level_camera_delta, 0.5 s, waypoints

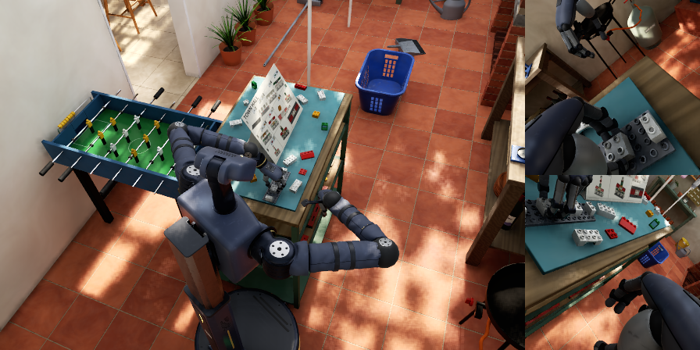R 152 1496 1082, 0 100 1, -4 -1 100, 44, tips 15 17 124, 24 77 126, 6 76 125, -10 40 66, -21 39 59. L -54 1520 1226, 1 100 0, -92 1 39, 25, tips 15 -26 124, 24 -66 125, 6 -66 125, -10 -43 56, -22 -42 51. Base. Camera 2437, -5 76 65, 100 7 0

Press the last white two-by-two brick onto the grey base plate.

R501501502500500500501t500500500i500500500m500500500r500500500l500500500 L500499500500500501503t500502500i500498500m500498500r500500500l501501500 B500500500
